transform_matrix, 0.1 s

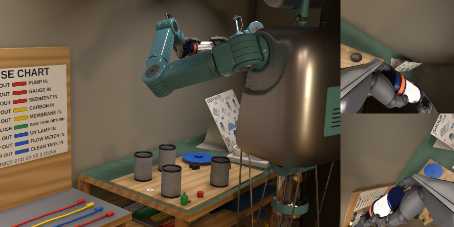R 529 -41 545, -1 100 0, 57 0 -82, 76, tips 15 1 124, 24 93 126, 7 93 125. L 529 32 547, 0 -100 0, -57 0 82, 46, tips 15 -17 124, 24 -78 125, 7 -78 125. Base. Camera -933 1183 658, 80 -56 -21, -57 -82 3
right matrix: 0.818 0.575 -0.007 0.529 0.008 0.001 1.000 -0.041 0.575 -0.818 -0.003 0.545; gripper: 0.076; thumb: 0.015 0.001 0.124; index: 0.024 0.093 0.126; middle: 0.007 0.093 0.125
left matrix: 0.822 -0.570 0.002 0.529 0.001 -0.002 -1.000 0.032 0.570 0.822 -0.001 0.547; gripper: 0.046; thumb: 0.015 -0.017 0.124; index: 0.024 -0.078 0.125; middle: 0.007 -0.078 0.125
base: 0.000 0.000 0.000

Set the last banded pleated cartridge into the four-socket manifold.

right matrix: 0.818 0.575 -0.006 0.529 0.006 0.001 1.000 -0.032 0.575 -0.818 -0.003 0.545; thumb: 0.015 0.002 0.124
left matrix: 0.821 -0.570 0.002 0.528 0.001 -0.002 -1.000 0.032 0.570 0.821 -0.001 0.547; gripper: 0.031; thumb: 0.016 -0.035 0.121; index: 0.023 -0.069 0.124; middle: 0.006 -0.068 0.123
